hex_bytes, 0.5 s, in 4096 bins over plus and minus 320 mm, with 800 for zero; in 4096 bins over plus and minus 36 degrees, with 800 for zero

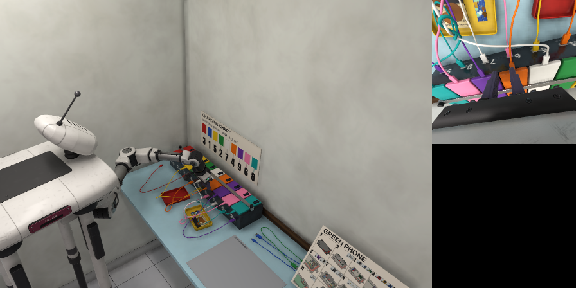R -21 1162 1432, 26 94 20, -60 0 80, 24. Base. Camera 1297, 1 53 85, 100 -3 0

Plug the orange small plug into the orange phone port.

8086CC8607F770F7FEC16800800800
